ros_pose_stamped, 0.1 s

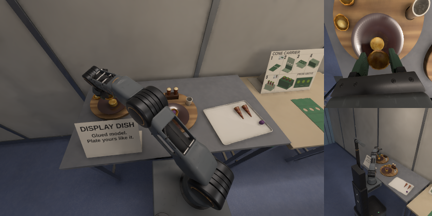R 538 435 136, 33 5 -94, 16 -99 0, 52. Base. Head -4 52. Camera 15 161 650, 61 -5 -79, -8 -100 0
pose: {position: {x: 0.5376, y: 0.4351, z: 0.1360}, orientation: {x: -0.983, y: -0.078, z: -0.166, w: 0.012}}
gripper: {position: 0.0517}
base: {forward: 0.0000, left: 0.0000, turn_left: 0.000}
head: {pan: -0.077, tilt: 0.906}

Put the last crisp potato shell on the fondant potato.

pose: {position: {x: 0.5400, y: 0.4398, z: 0.1330}, orientation: {x: -0.982, y: -0.080, z: -0.169, w: 0.016}}
gripper: {position: 0.0511}
base: {forward: 0.0002, left: 0.0000, turn_left: 0.000}
